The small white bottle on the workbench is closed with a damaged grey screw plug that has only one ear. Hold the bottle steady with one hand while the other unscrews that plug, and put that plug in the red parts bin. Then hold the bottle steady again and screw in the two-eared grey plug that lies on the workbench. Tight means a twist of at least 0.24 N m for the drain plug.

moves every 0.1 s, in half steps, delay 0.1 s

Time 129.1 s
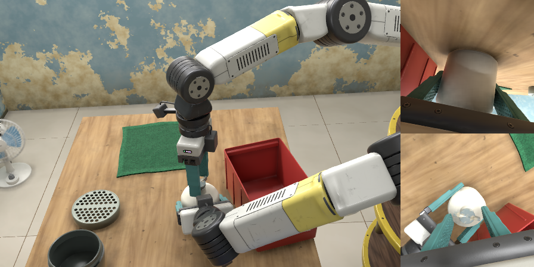C536 R492673441500600500499500600058e571594479 L490692446485550585402500483089e575610379

R504498503500430500500
R504498503500460500500
hold
hold
R504498503500500500460
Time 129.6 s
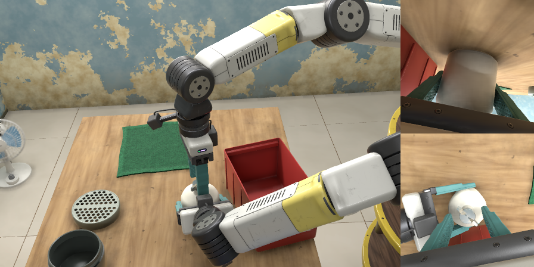C536 R491673441500600500474500597058e571594479 L490692446485550585402500483089e575610379

R504498503500500500460
R505500502500500500460
hold
R504498503
R504498503499500503460
R504498503498500501471
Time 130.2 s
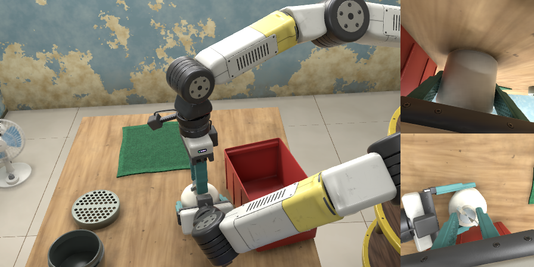C536 R492673441500600500474500597029e571594480 L490692446485550585402500483089e575610378

R504498503500500500500
hold
hold
hold
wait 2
R503498501500528500500
